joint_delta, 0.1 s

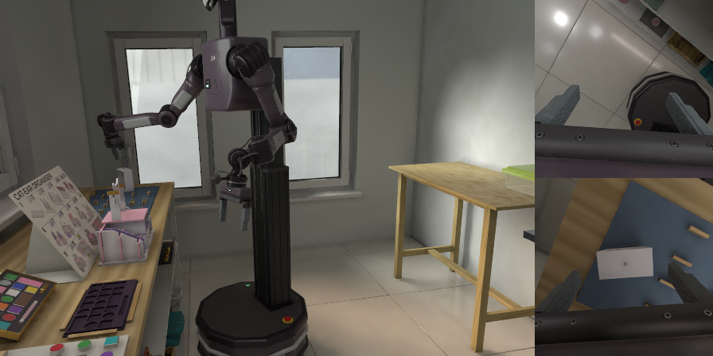R joints 27 33 15 49 52 -103 84, 401 -630 921, -25 -5 -97, -19 98 0, 110. L joints -31 -8 43 116 -61 -67 30, 245 370 832, 17 3 -99, 17 -99 0, 110. Torso joints 851. Base. Camera 746 1466 1251, -49 -84 -22, -86 51 -3

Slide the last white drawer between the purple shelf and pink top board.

R510484518474493535502500 B500500500
